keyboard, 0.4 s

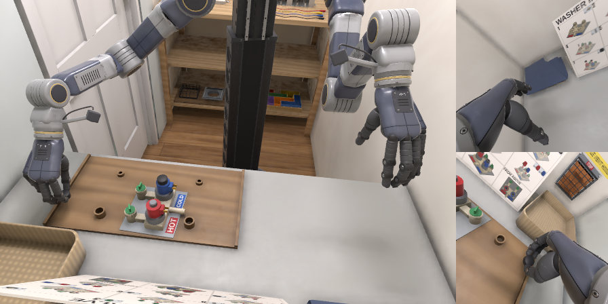R -377 595 499, 0 100 -1, 0 -1 -100, 19, tips 15 29 124, 24 63 126, 6 63 125, -10 41 62, -21 39 56. L 298 401 439, -1 100 -2, -14 1 99, 96, tips 15 12 123, 21 -106 124, 4 -106 125, -13 -107 122, -28 -104 102. Base. Camera 657, 3 67 74, 100 -4 0

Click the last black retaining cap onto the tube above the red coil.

R> d67 r50 s13 x15 thumb 1 4 -2 index 0 -2 -1 middle -1 -1 -1 ring 0 0 -3 little -1 1 -3
